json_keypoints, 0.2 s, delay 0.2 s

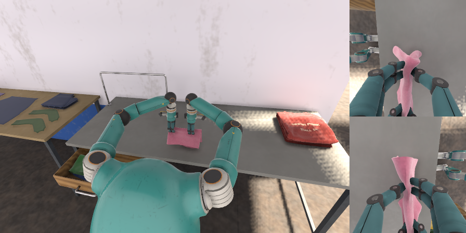R 582 -65 947, 1 0 -100, -100 0 -1, 7, tips 0 -12 146, 12 11 146, -12 12 147. L 583 62 945, 0 0 -100, 100 1 0, 6, tips 0 11 145, 12 -11 146, -12 -12 146. Base. Camera -332 -224 1683, 80 23 -55, 24 -97 -6
{"right": {"points": [580.8, -65.0, 1066.5, 595.2, -65.5, 946.7, 568.6, -65.4, 946.4], "thumb": [0.0, -12.1, 145.5], "index": [11.5, 11.4, 146.1], "middle": [-11.5, 11.8, 146.8]}, "left": {"points": [582.6, 62.3, 1064.7, 595.5, 62.6, 944.7, 570.0, 62.3, 944.7], "thumb": [0.0, 11.2, 145.2], "index": [11.5, -11.4, 146.4], "middle": [-11.5, -11.6, 146.1]}, "base": [0.0, 0.0, 0.000]}

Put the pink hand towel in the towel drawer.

{"right": {"points": [570.3, -58.8, 1077.2, 581.2, -59.1, 957.3, 561.0, -59.0, 957.2], "thumb": [0.0, 1.8, 139.3], "index": [11.5, 1.8, 142.3], "middle": [-11.5, 1.0, 142.6]}, "left": {"points": [572.0, 69.1, 1075.2, 581.6, 69.4, 955.1, 561.6, 69.2, 955.2], "thumb": [0.0, -1.7, 139.3], "index": [11.5, -2.2, 142.0], "middle": [-11.5, -1.1, 142.1]}}
